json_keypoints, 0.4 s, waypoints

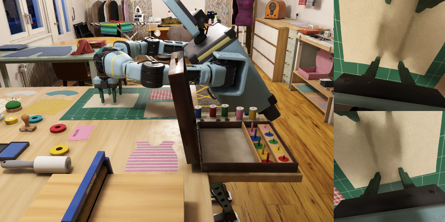R 617 12 22, 0 -2 -100, 99 -12 0, 50. L 632 143 26, -1 -1 -100, -99 12 0, 50. Base. Camera 384 1463 523, -3 -92 -40, -100 5 -3
{"right": {"points": [617.1, 14.7, 141.9, 582.1, 16.4, 21.9, 651.7, 8.2, 22.0]}, "left": {"points": [632.3, 144.2, 146.2, 597.1, 147.2, 26.4, 666.3, 139.0, 26.1]}, "base": [0.0, 0.0, 0.000]}

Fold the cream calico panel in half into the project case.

{"right": {"points": [617.0, 15.0, 133.9, 582.2, 16.7, 13.8, 651.9, 8.5, 14.0]}, "left": {"points": [632.2, 144.7, 138.2, 596.9, 147.7, 18.3, 666.1, 139.5, 18.1]}, "base": [-0.3, 0.0, 0.000]}
